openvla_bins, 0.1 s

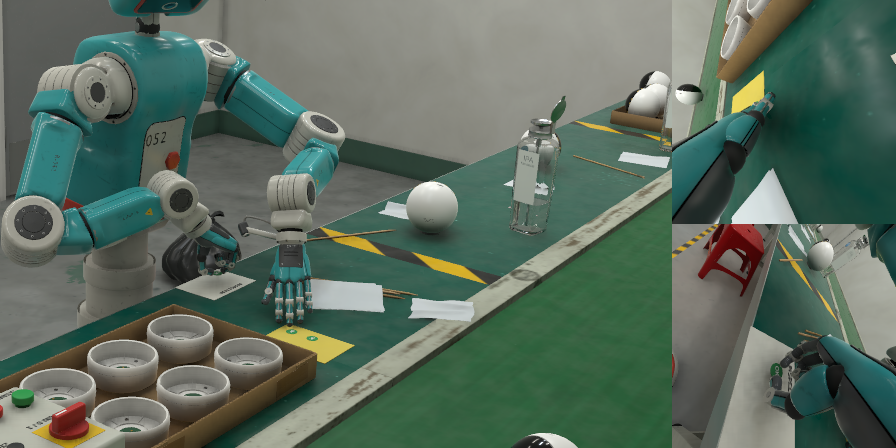R -180 77 1700, -7 93 35, 86 -12 49, 5, tips 11 21 72, 11 42 73, 4 29 45, -6 27 40, -15 27 36. L -76 119 1632, -4 89 45, -5 -45 89, 19, tips 36 -69 49, 18 -94 64, 3 -102 66, -12 -95 64, -26 -82 56. Camera 630, 7 -95 -31

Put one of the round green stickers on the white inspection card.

130 128 131 128 127 128 0 128 128 128 128 128 128 128 128 128 128 128 128 128 128 128 128 128 128 128 128 128 70 128 128 128 128 128 128 128 129 129 128 128 128 128 128 128
